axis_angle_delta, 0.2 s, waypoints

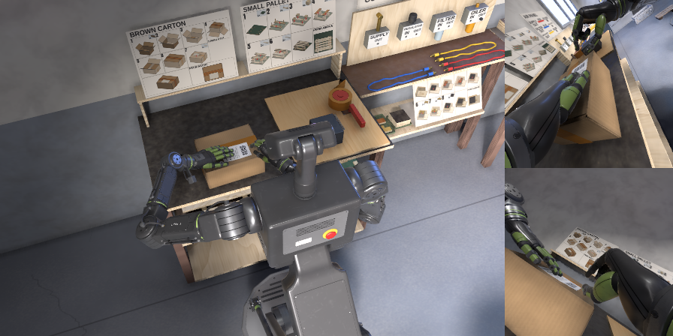R 468 23 143, 77 42 -48, 43 20 88, 5, tips 12 32 123, 15 62 125, 7 44 74, -10 40 66, -22 39 59. L 484 194 64, 11 -26 -96, -27 92 -28, 31, tips 56 -104 74, 27 -145 94, 5 -155 99, -18 -145 96, -40 -124 85. Base. Camera -690 320 1481, 62 -15 -77, -31 -95 -6

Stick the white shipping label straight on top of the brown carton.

right position: -0.2 -0.4 0.0; rotation: -0.47 0.86 -0.16 0.2; gripper: 0.6; thumb: 0.3 -0.1 0.1; index: 0.0 0.0 0.0; middle: 0.0 0.0 0.0; ring: 0.0 0.0 0.0; little: 0.0 0.0 -0.1
left position: -0.1 0.4 -1.0; rotation: 0.79 0.59 0.14 3.1; gripper: 1.6; thumb: -0.1 0.0 0.0; index: 0.0 0.5 0.5; middle: -0.4 1.5 1.5; ring: 0.1 0.5 0.6
base: 0.0 0.0 0.0
